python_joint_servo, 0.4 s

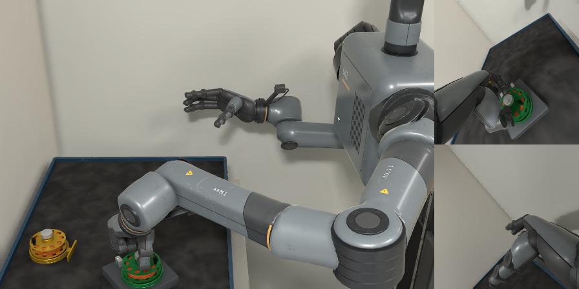R joints -47 6 -11 141 -34 0 113, 422 -244 166, 81 58 -6, 58 -79 21, 96, tips 17 -13 122, 29 106 123, 6 107 125, -18 107 121. L joints 51 74 -55 110 96 -51 -22, 566 185 64, 0 1 -100, -44 90 1, 12, tips 16 -27 107, 26 -67 109, 6 -44 70, -13 -40 63. Torso joints 740. Base. Camera 471 1053 783, -6 -87 -48, -100 6 0
right.servo_j([-0.827, 0.098, -0.198, 2.457, -0.593, -0.004, 1.972])
right.gripper.move(0.096)
right.move_thumb(0.017, -0.013, 0.122)
right.move_index(0.029, 0.106, 0.123)
right.move_middle(0.006, 0.107, 0.125)
right.move_ring(-0.018, 0.107, 0.121)
left.servo_j([0.887, 1.283, -0.951, 1.926, 1.670, -0.896, -0.391])
left.gripper.move(0.012)
left.move_thumb(0.016, -0.027, 0.107)
left.move_index(0.026, -0.067, 0.109)
left.move_middle(0.006, -0.044, 0.070)
left.move_ring(-0.013, -0.040, 0.063)
torso.move(0.740)
base.move(0.000, 0.000, 0.000)

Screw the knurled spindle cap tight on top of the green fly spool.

right.servo_j([-0.826, 0.097, -0.198, 2.455, -0.595, -0.005, 1.973])
left.servo_j([0.730, 1.312, -0.893, 2.103, 1.140, -0.848, 0.367])
left.gripper.move(0.009)
left.move_thumb(0.018, -0.029, 0.108)
left.move_middle(0.006, -0.044, 0.075)
left.move_ring(-0.013, -0.040, 0.067)
